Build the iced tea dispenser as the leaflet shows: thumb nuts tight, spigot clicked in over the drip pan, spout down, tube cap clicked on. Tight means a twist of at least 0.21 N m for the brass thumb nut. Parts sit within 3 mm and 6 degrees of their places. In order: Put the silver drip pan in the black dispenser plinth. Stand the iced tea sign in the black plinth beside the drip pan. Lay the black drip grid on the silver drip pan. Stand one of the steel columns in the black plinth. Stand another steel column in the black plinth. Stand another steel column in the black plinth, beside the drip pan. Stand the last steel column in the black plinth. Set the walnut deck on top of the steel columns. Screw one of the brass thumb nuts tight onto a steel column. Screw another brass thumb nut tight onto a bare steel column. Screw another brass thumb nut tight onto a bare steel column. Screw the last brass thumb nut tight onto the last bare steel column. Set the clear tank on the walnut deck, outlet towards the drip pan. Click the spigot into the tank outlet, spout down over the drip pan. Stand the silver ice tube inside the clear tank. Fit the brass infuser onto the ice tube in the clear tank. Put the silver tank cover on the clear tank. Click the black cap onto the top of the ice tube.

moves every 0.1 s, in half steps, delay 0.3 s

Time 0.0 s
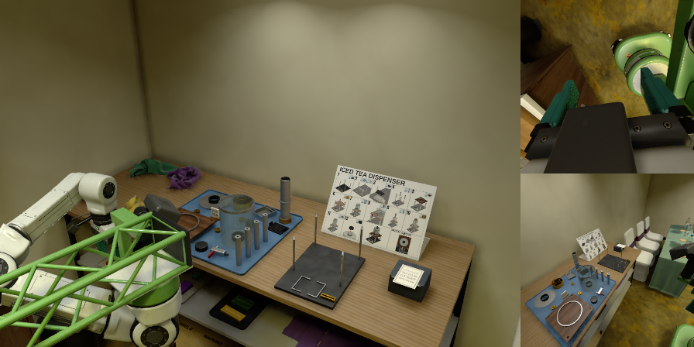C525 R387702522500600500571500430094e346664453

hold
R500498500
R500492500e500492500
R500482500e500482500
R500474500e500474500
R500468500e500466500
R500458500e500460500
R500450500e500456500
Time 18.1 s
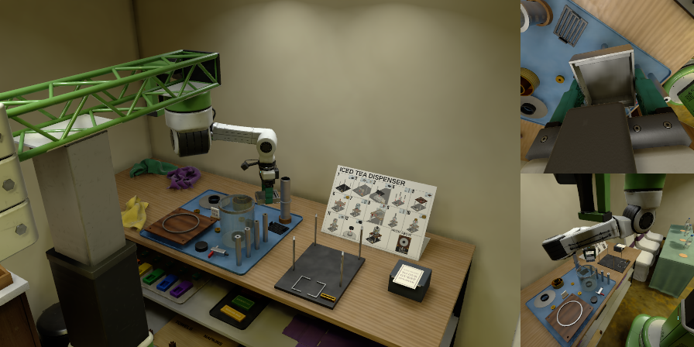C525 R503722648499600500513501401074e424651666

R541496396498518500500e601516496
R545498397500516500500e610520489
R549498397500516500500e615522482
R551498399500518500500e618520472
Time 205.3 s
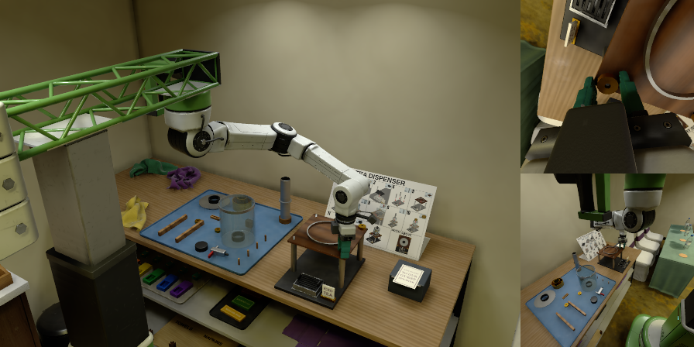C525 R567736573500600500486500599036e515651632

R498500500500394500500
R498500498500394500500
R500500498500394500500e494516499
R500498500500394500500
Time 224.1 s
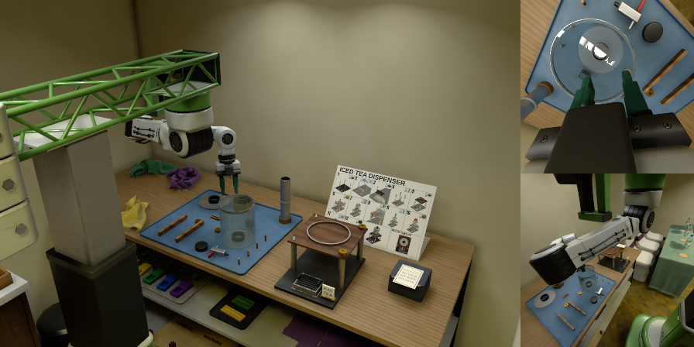C525 R462719660504599486403500474043e382643647

R482602518498456498500e501562478
R498616504498458498500
R502616500498460498500
R502608498498462498500
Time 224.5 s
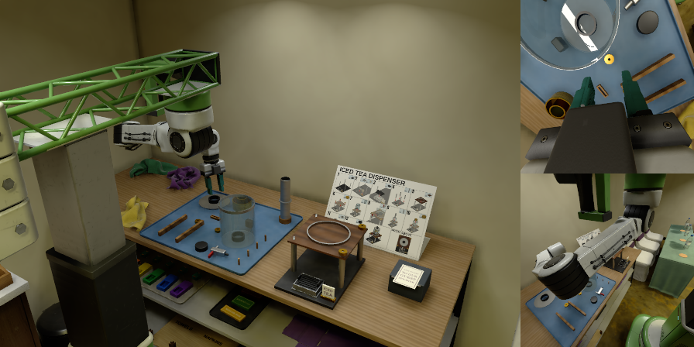C525 R449727672510598485417500444043e375647639

R502596500500466498500
R502570500500476500500
R502544500500486500500
R500522500502492500500e504508498
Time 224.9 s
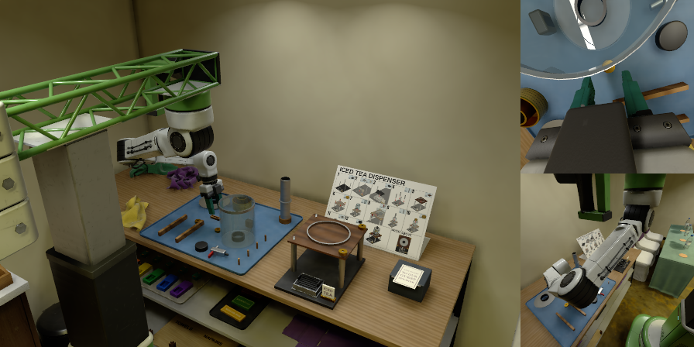C525 R448751673516598487437500422043e378664634

R500512500
R500504500500498500500
hold
hold
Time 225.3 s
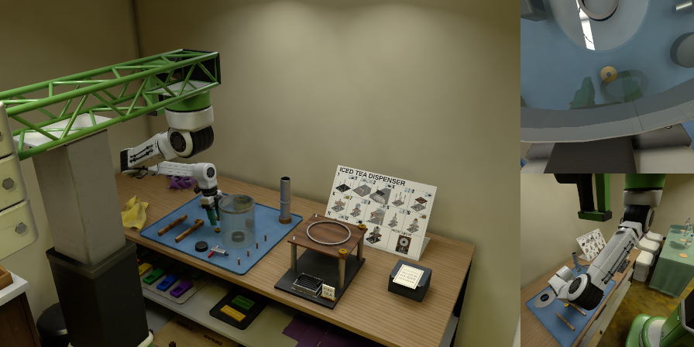C525 R449762673518598489448500415043e380671632

hold
R500522498
R500542498
R500550498
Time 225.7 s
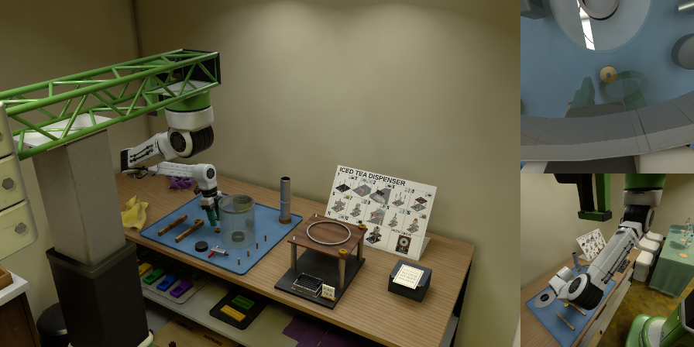C525 R449763673518598489449500414043e380671632

R498540500
R498524500
hold
hold
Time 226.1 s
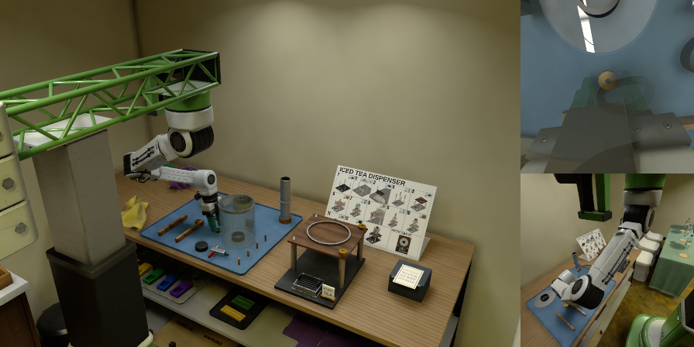C525 R449771673518598489449500414043e383675631

R500498498500500500460
R500500498500500500460
R500500500500500500460
hold
R500498500500500500461
hold
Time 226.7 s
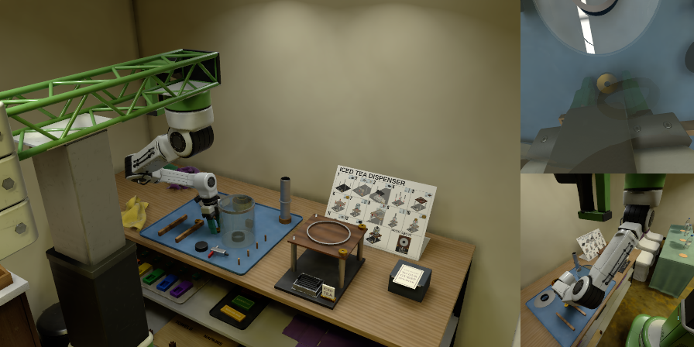C525 R448773673518598489448500414043e384676631

hold
hold
hold
hold
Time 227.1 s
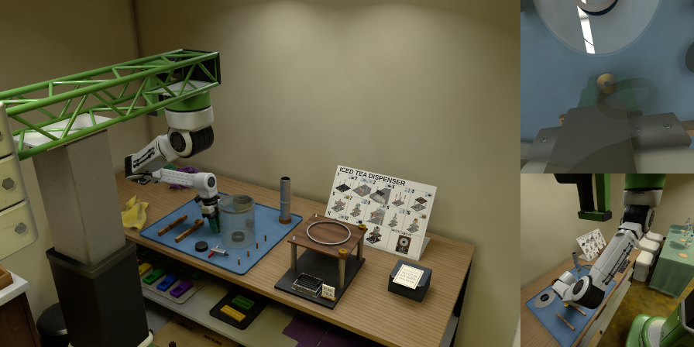C525 R448773673518598489448500414027e384676631

R500478502
R500452504
R497422508
R497404512e472446513
R499392512500498500500e472438515
R501390512e476440513
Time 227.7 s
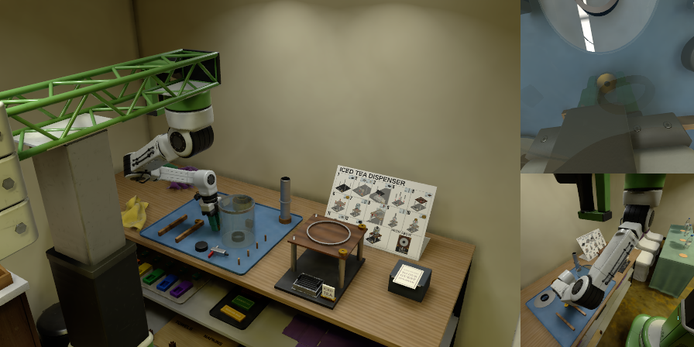C525 R448768673518598489449500414027e382674631

R505390509e480440514
R515392506e488444517
R536398498500498500500e499450524
R556412489e512458532
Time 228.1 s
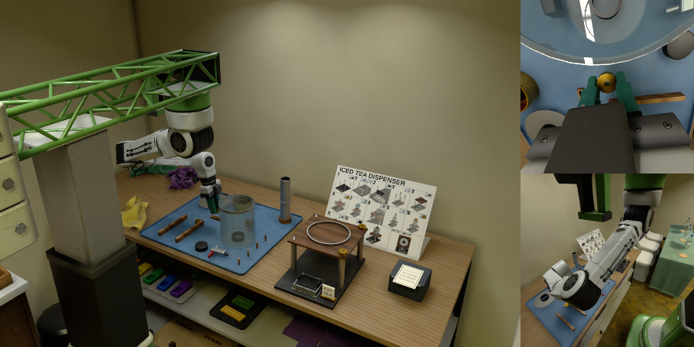C525 R448747675518598490449500414027e376662633

R578436475498498500500e529474542
R591458467e545490548
R601480462500498500500e552504549
R604496460e564512550
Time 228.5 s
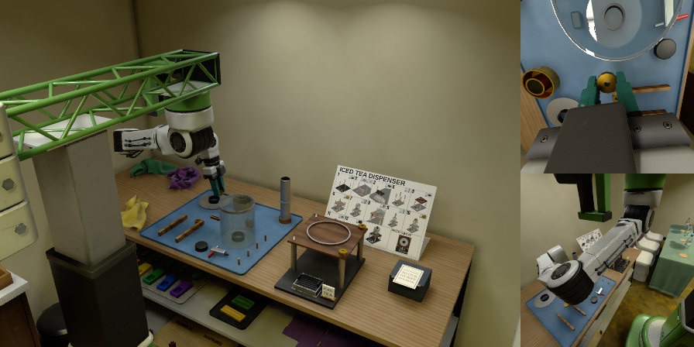C525 R455726675518598490450501413027e376652638

R604504458500498498500e571516549
R602506458
R602506458
R604508458500498500500
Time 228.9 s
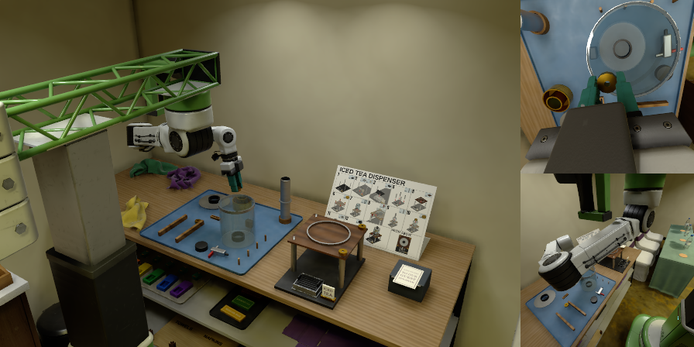C525 R475721668518598490451500413027e387651648

R604508458
R602506458e599512534
R602506458
R602506458500498500500
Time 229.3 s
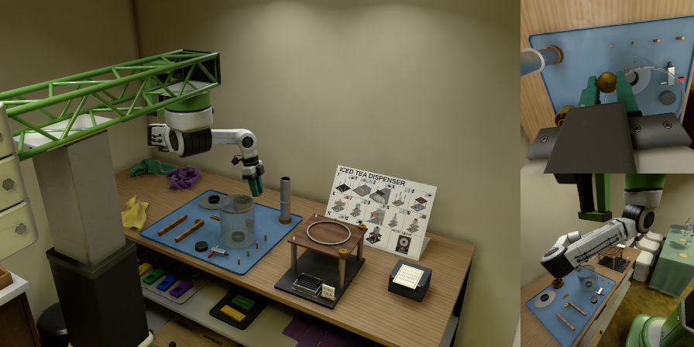C525 R496723660518598490452500412027e404656658

R602508458
R602508458500498498500e608512507
R602508458500498498500e606506503
R602508460
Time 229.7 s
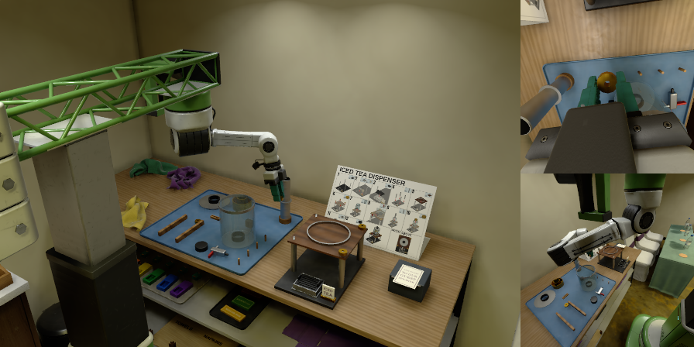C525 R518724651518598490453500412027e425659664

R593512461
R583514466500498498500
R557512477
R532512488
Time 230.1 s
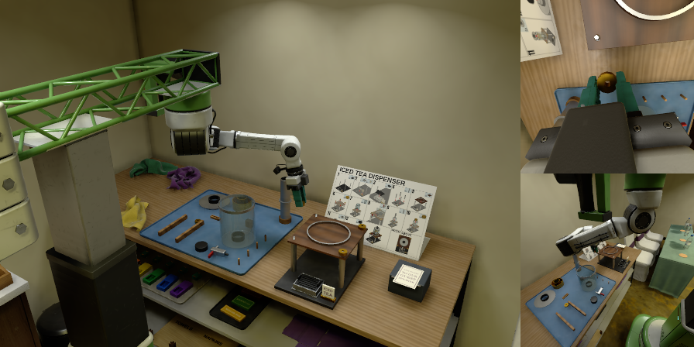C525 R542727642518598490454500411027e453662664

R515508494
R508504497500500500500
R504500498
R502500500
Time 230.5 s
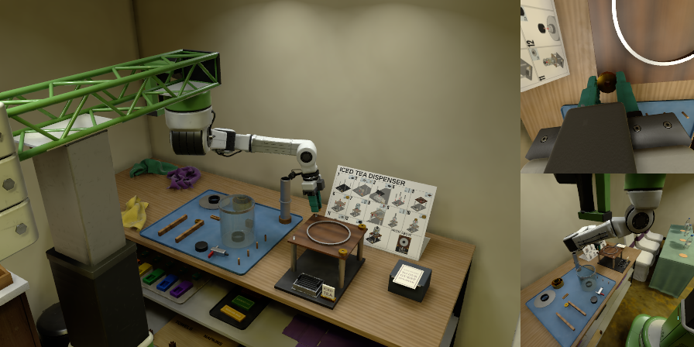C525 R552730638519598491455500411027e461664662

hold
hold
hold
R494502501
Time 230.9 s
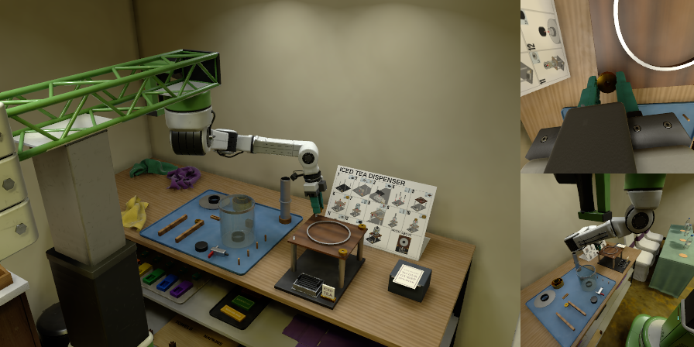C525 R553730637519598491455500411027e462664662

R488506503498500500500
R487508505
R494508503e494500501
R498506500e498498502
R498506500e498500500
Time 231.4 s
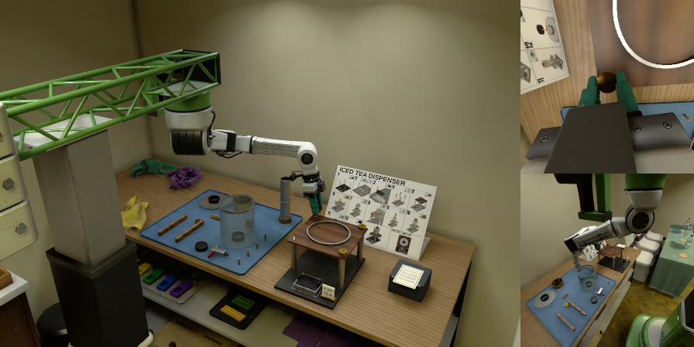C525 R552731638519598490455499411027e461664662

R498510500e498504498
R500514500
R500516500
R500520500500500500500
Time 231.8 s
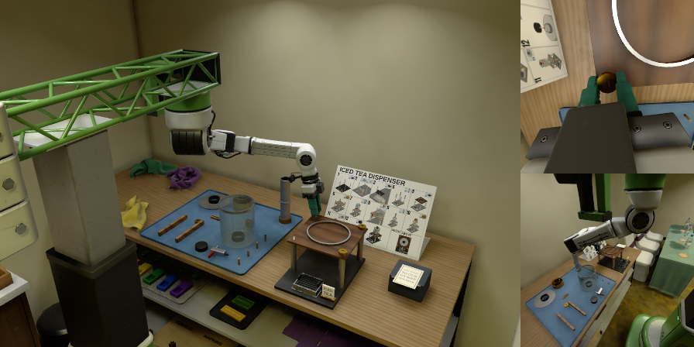C525 R551732638519598490455499411027e460665662

hold
hold
R502510498
R504502497
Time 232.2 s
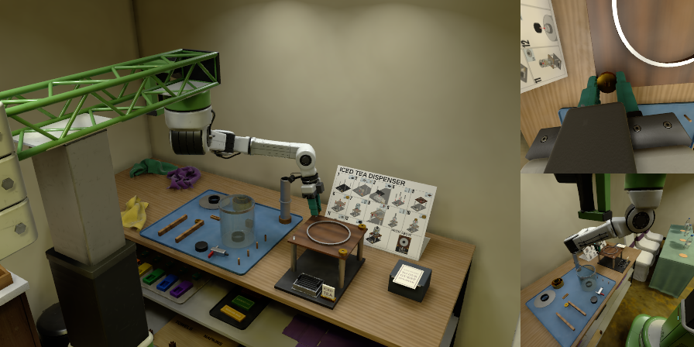C525 R551732638520597489455499411027e460665662

R507496495
R507490495
R504488498
R502492500
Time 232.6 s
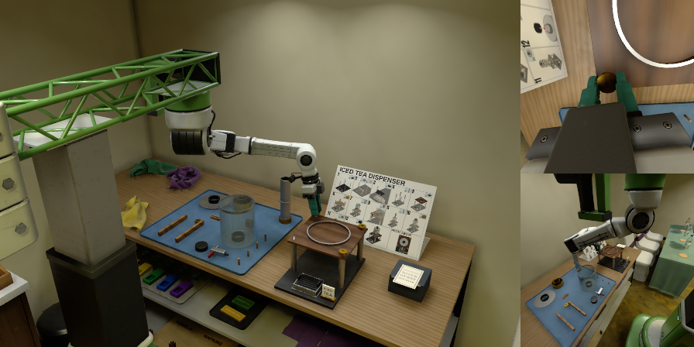C525 R552732638519598490455499411027e460665662

R500496500
hold
hold
R500498500
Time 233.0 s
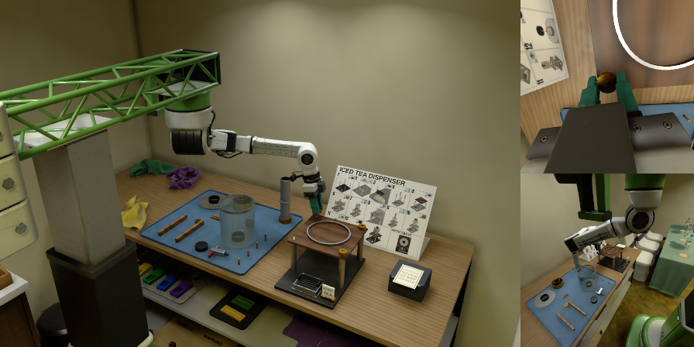C525 R553731638519598489455499411027e461664662

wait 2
R496504502
R491510505
R492512503
R496510502
R498506500
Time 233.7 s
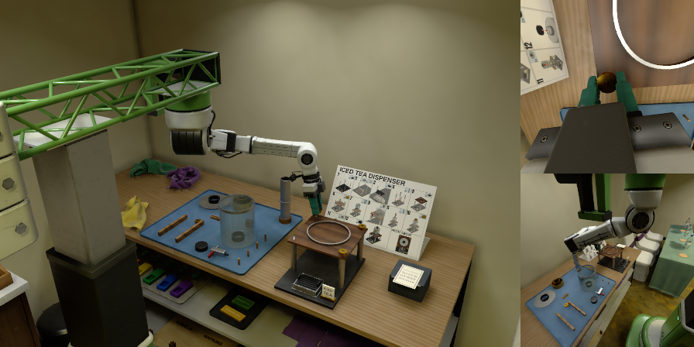C525 R552731638519598490455499411027e461664662

R500506500
R500506502
R498506502
hold
R496506500
hold
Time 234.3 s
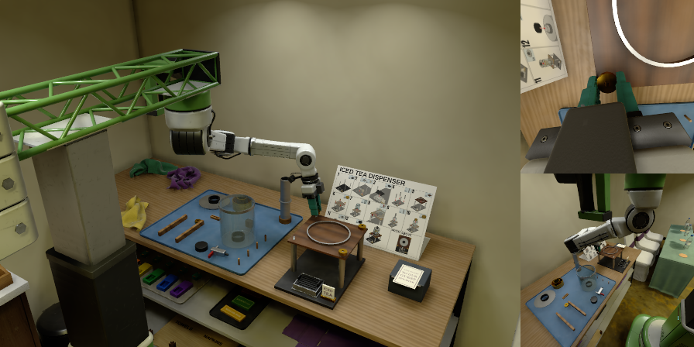C525 R551732638519598489455499411027e460665661

R496506498
R498506498
R502504496
R504498498
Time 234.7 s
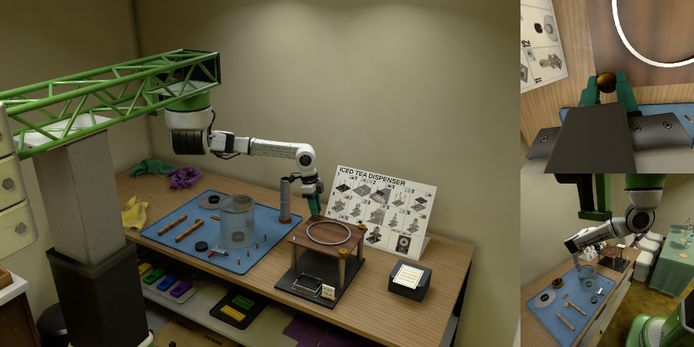C525 R551732638520597490455500411027e459665662

hold
R502498500
R502498502
hold
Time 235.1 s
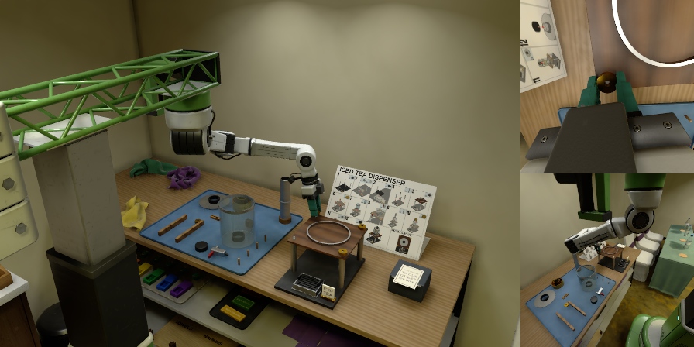C525 R551733638519598490455499411027e460666661

R500498502
R498498500
hold
R498500498
R498500496
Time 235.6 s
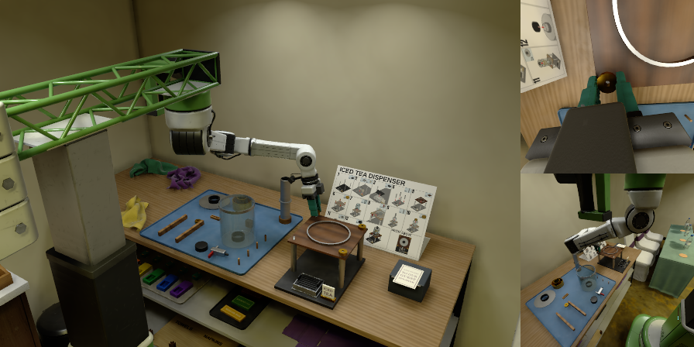C525 R551733638519598489455499411027e460666661

R500498496
R502498496
R502498498
R502498500
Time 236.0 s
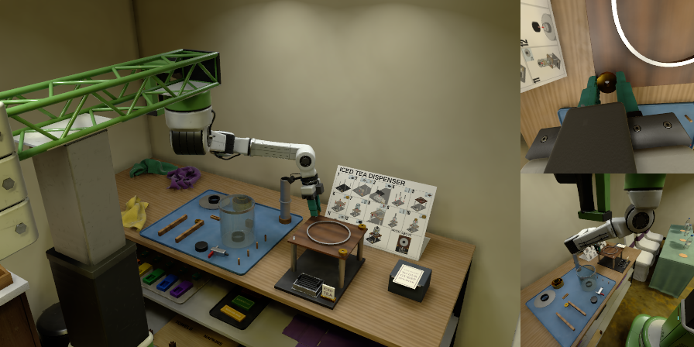C525 R551733638519598490455499411027e459666661

hold
hold
R500506500
R500512500
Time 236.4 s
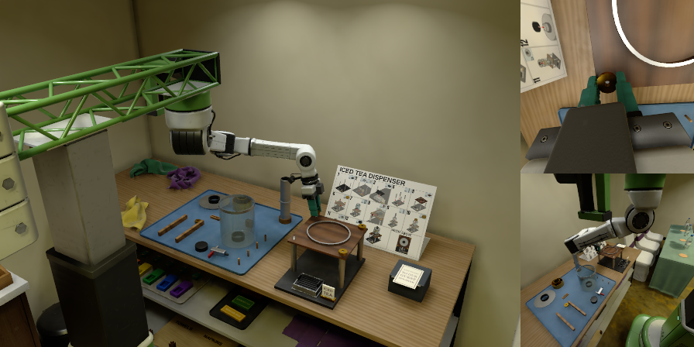C525 R551733638519598490455499411027e460666661

hold
hold
R502504498500500500510
hold
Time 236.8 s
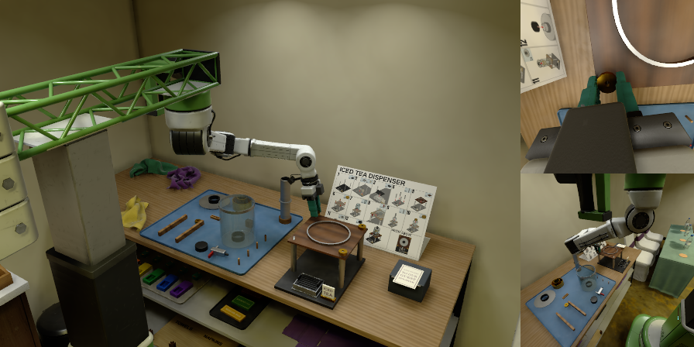C525 R551735638519598489455499411027e460666661

hold
hold
hold
hold
R498498500500494502500e502492504
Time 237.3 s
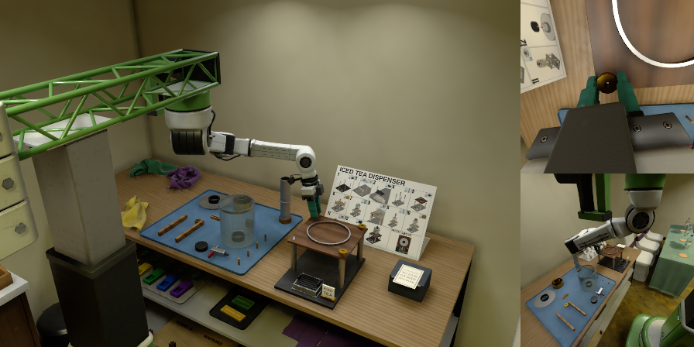C525 R551735638519598489455499411034e460666661

R498498500497460510500e514494500
R500500500496422520500
R500500498495402524500
R500500500499396524500e538504488
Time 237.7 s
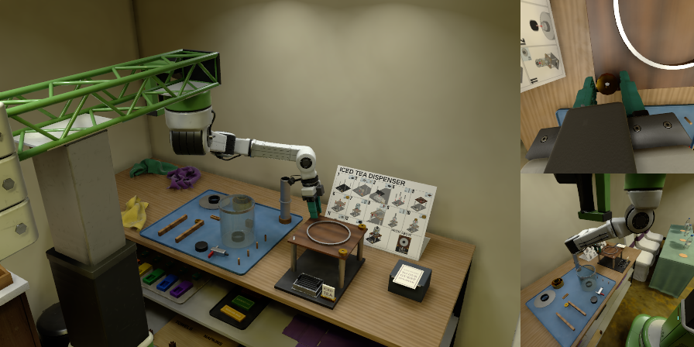C525 R551735638518598490459498409037e460666661

R500500502503396523500
R500500500504396521500
R498500500503396512500e520512486
R498500500502396504500
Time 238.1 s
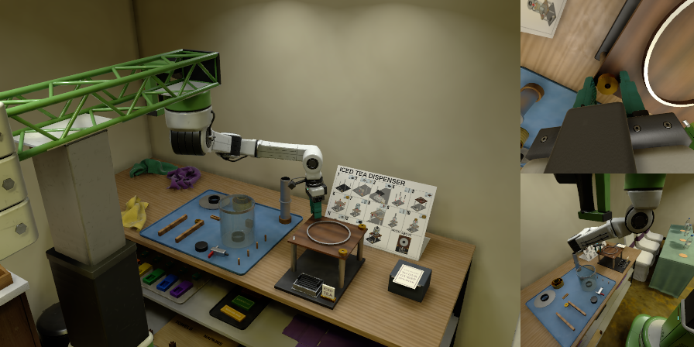C525 R551735638507600497528495404037e466667659

R500498500500396502500
R500500498500396500500e495526487
R500500500500396500500
R500500500500396500500
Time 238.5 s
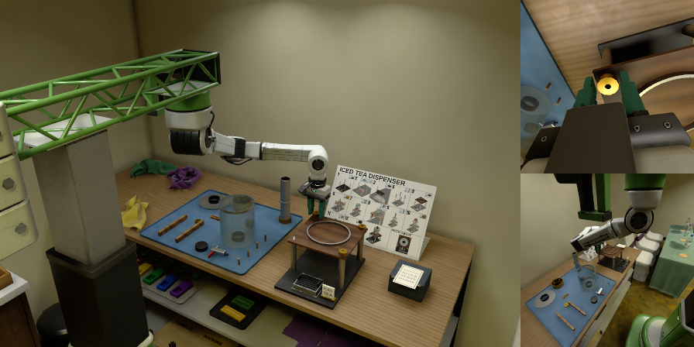C525 R551735638500600500586500449037e470670656

R500500500500396500500e496528483
R500500498500396500500
R500498500500396500500e498526484
R500498498500402500463
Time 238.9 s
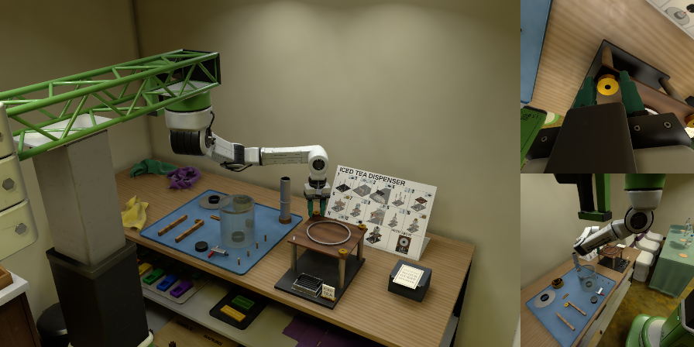C525 R551735638500600500598500521037e470676653

R500498500500438500500
R500500500500476500500
hold
hold
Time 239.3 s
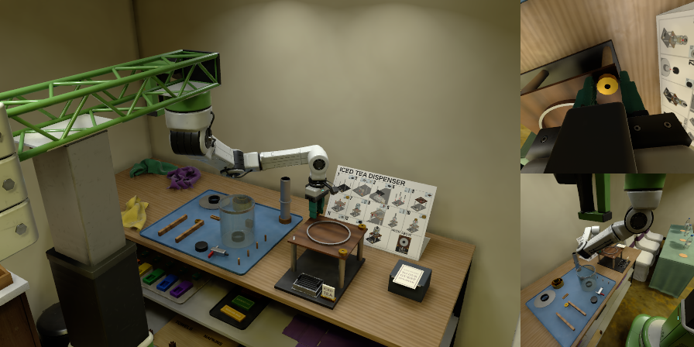C525 R551735638500600500561500579037e469682650

hold
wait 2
R500500500500544500500e501484510
R500500500500590500500
R500502500502610500500e503466523
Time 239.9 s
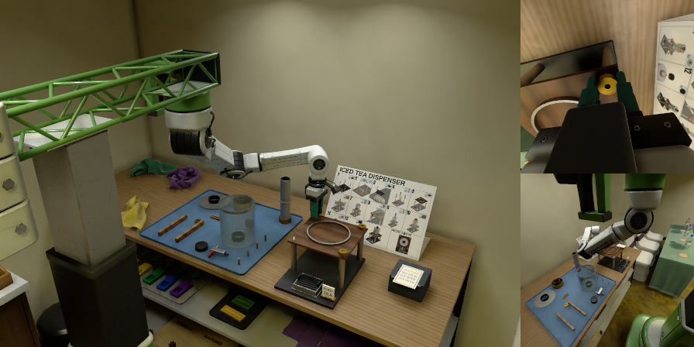C525 R551735638500600500557500582028e469683649

R500502500502612500500
R500502500500612500500
R500502500500612500500e504468519
R500502500500612500500
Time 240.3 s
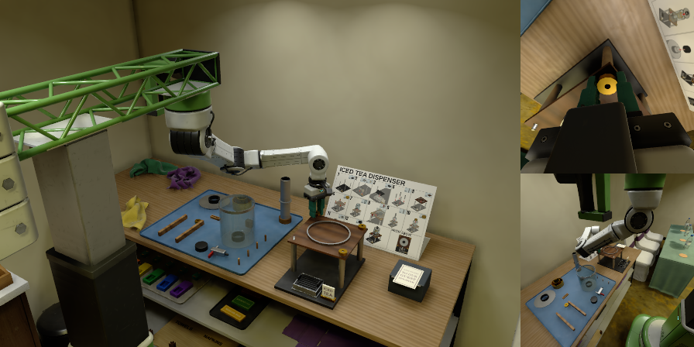C525 R551735638500600500590500544028e469678652

R500502500500612500500
R500502500500612500500e506468515
R500502500500612500500
R500502500500612498500
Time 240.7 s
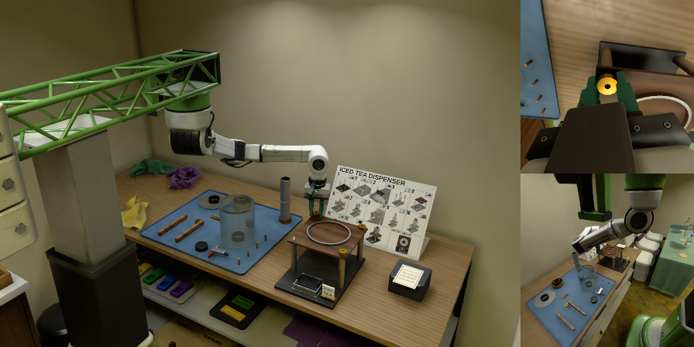C525 R551735638500600500594500466028e470672655

R500502500500612498500e505478509
R500502500500612500500
R500502500500612500500e509472509
R500502500500612500500
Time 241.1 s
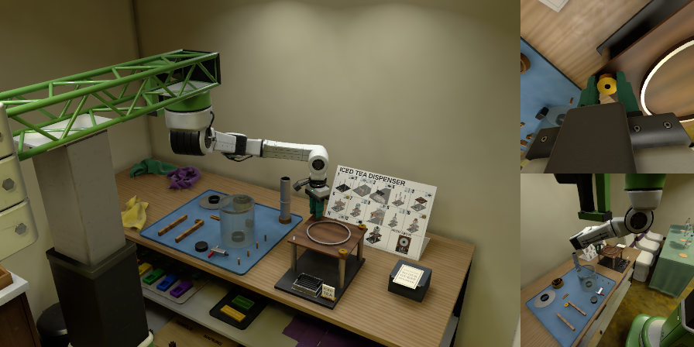C525 R551735638500600500541500409028e471666658

R500502500500612500500
R500502500500612500500e507480505
R500502500500612498500
R500502500500612498500
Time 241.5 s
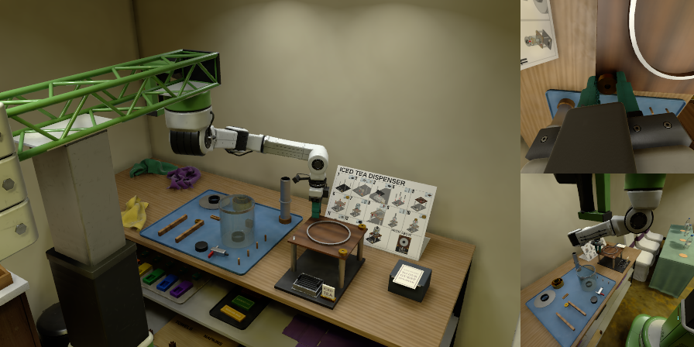C525 R551735638500600500462500407028e473661660

R500502500502612498500e510480503
R500502500502612500500
R500502500500612500500
R500502500500612500500e506484503
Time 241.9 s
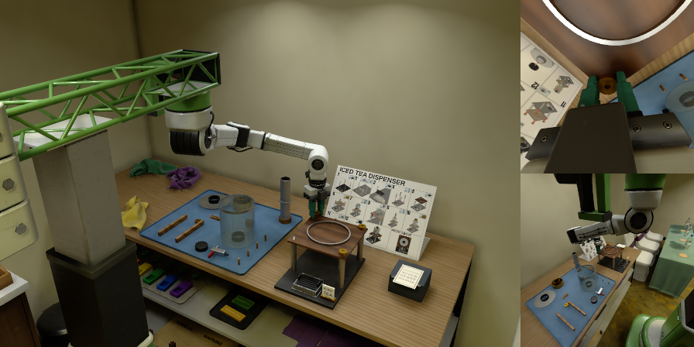C525 R551735638500600499407500463028e474657661

R500502500500612498500
R500502500500612498500
R500502500500610500500e504486502
R500502500500600500500
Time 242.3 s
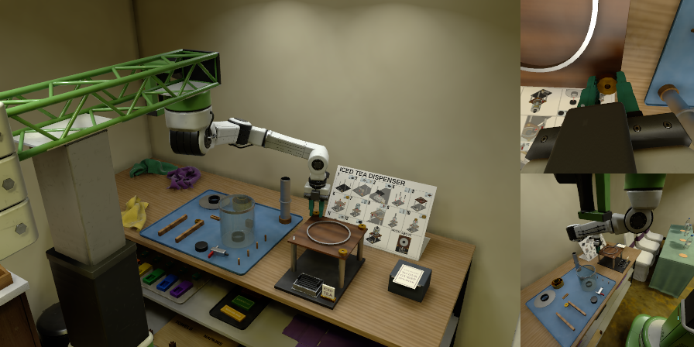C525 R551735638500600500409500541028e476653662

R500502500500582500500
R500502500500550500500
hold
hold
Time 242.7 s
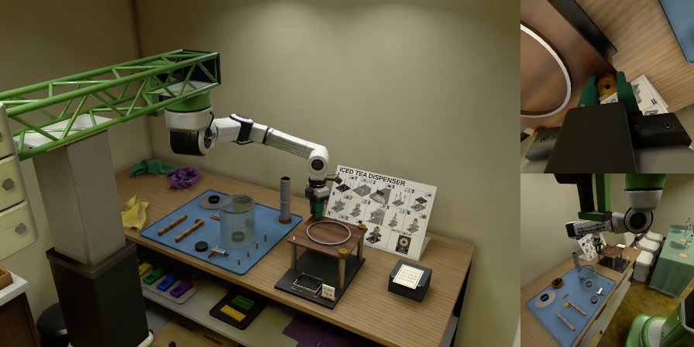C525 R551735638500600500463500593028e477650662

hold
R500502500500500500510
R500502500500500500508
hold
R500502500500498500500
hold
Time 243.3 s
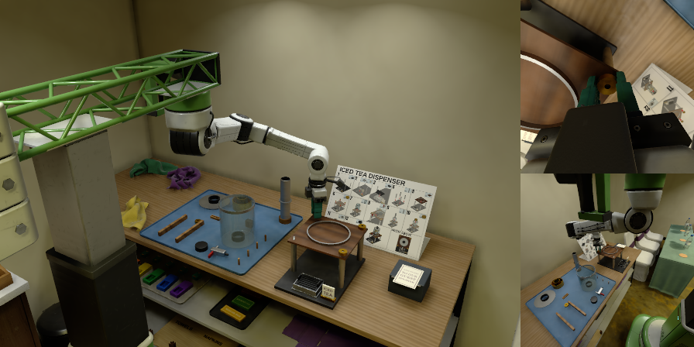C525 R551735638500600500485500599028e477650662

hold
R500498498500476500500e500498500
R500498498500436500500
R500498498500406500500e496506500
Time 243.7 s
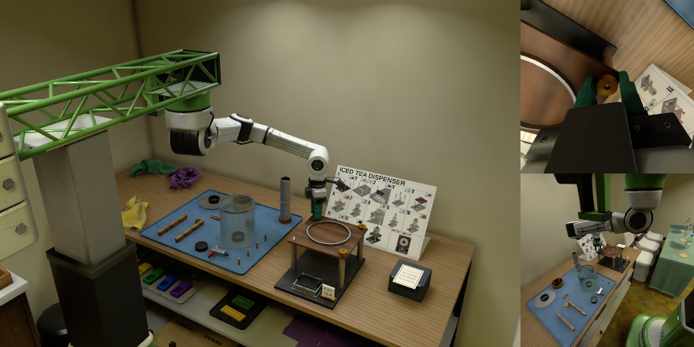C525 R551736639500600500485500599036e477650662

R500498500500396500500
R500498500500394500500
R498500500500394500500e494512499
R500500500500394500500
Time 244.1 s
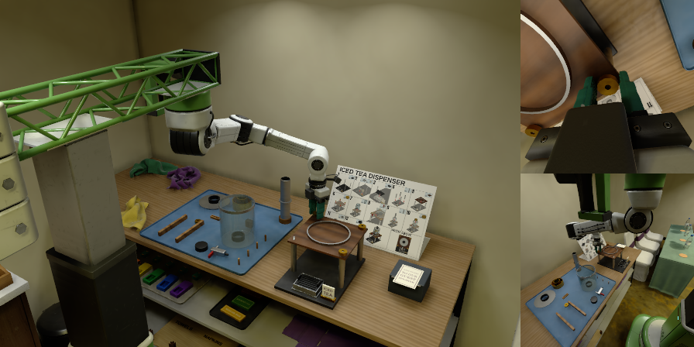C525 R551736638500600500441500580036e476651662

R500498500500394500500
R500498500500394502500e494514497
R500500500500394502500
R500500498500394500500
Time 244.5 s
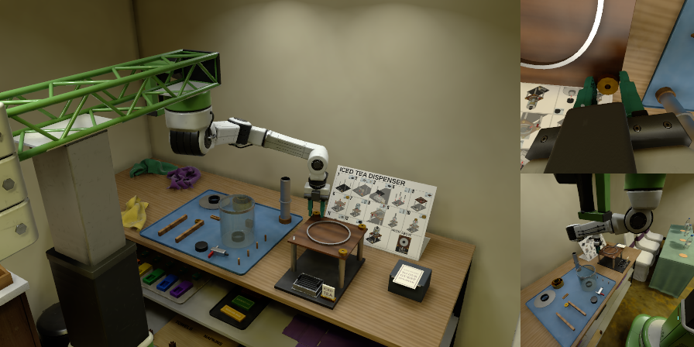C525 R551736638500600500401500517036e475654662

R498500498500394500500e492516497
R500498500500394500500
R500500500500394502500
R500500500500394502500e497520494
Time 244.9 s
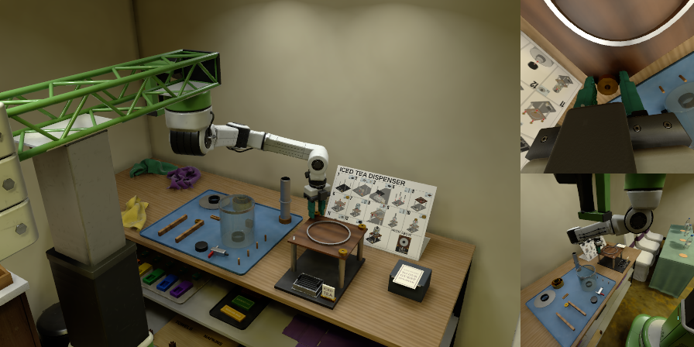C525 R551736638500600500417500444036e474658661

R498500500500394500500
R500498500502394500500
R500500500500394500500e493520493
R502500500500394500500
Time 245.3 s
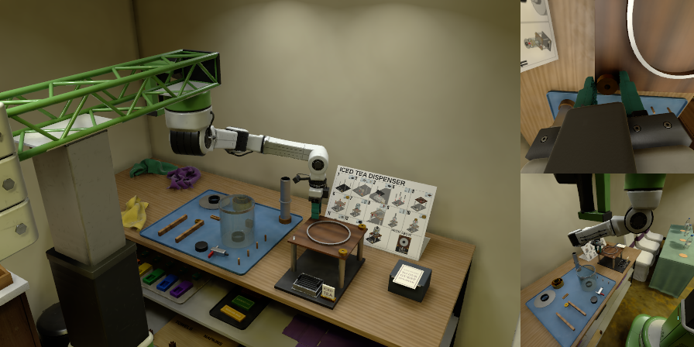C525 R551736638500600500479500402036e473661660

R500500500500392500500
R500500498500392500500e495524489
R498500500500394500500
R500498500500394500500
